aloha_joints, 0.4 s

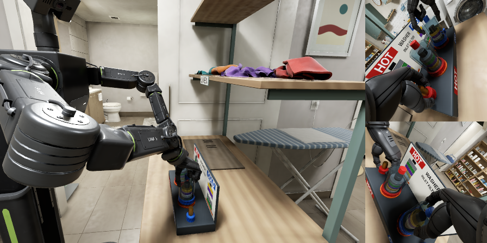R joints 67 59 -93 112 40 -48 53, 502 -199 123, -1 -1 -100, 95 32 -1, 50, tips 12 8 105, 21 71 105, 5 71 105, -8 34 49, -18 33 44. L joints 89 15 -134 87 39 -17 68, 514 -2 56, 0 0 -100, -63 78 0, 19, tips 12 -24 104, 20 -56 105, 5 -56 105, -8 -34 48, -18 -33 44. Torso joints 808. Base. Camera 366 -721 493, 21 94 -27, 98 -21 2
[1.546, 0.262, -2.346, 1.526, 0.676, -0.288, 1.193, 0.24, 0.012, -0.024, 0.104, 0.020, -0.056, 0.105, 0.005, -0.056, 0.105, -0.008, -0.034, 0.048, -0.018, -0.033, 0.044, 1.163, 1.028, -1.624, 1.959, 0.690, -0.829, 0.928, 0.62, 0.012, 0.008, 0.105, 0.021, 0.071, 0.105, 0.005, 0.071, 0.105, -0.008, 0.034, 0.049, -0.018, 0.033, 0.044, 0.808, 0.000, 0.000, 0.000]

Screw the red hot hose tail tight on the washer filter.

[1.639, 0.137, -2.560, 1.403, 0.415, 0.106, 1.363, 0.05, 0.015, -0.045, 0.096, 0.019, -0.045, 0.102, 0.005, -0.046, 0.101, -0.008, -0.035, 0.047, -0.018, -0.035, 0.042, 1.098, 0.963, -1.566, 2.006, 0.501, -1.124, 1.355, 0.43, 0.015, 0.032, 0.101, 0.019, 0.056, 0.103, 0.005, 0.057, 0.102, -0.008, 0.034, 0.048, -0.018, 0.034, 0.044, 0.809, 0.000, 0.000, 0.000]
